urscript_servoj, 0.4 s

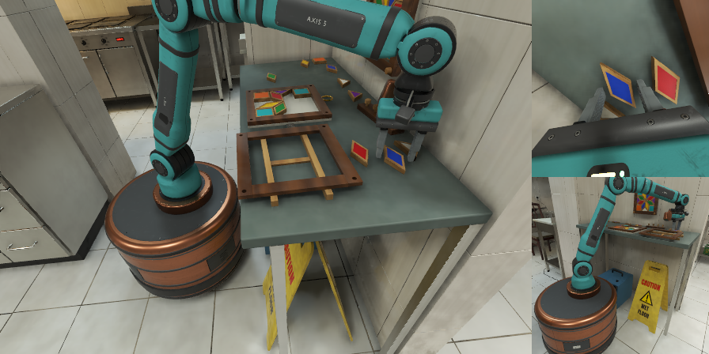R joints 35 20 82 0 77 -102, 716 -456 881, 0 0 -100, -92 40 0, 56. Camera 396 -921 1232, 4 78 -63, 99 -10 -6
servoj([0.6089, 0.3553, 1.4293, 0.0033, 1.3514, -1.7723])
rq_move(125)

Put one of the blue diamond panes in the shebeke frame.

servoj([0.6090, 0.3567, 1.4253, 0.0036, 1.3565, -1.7725])
rq_move(187)
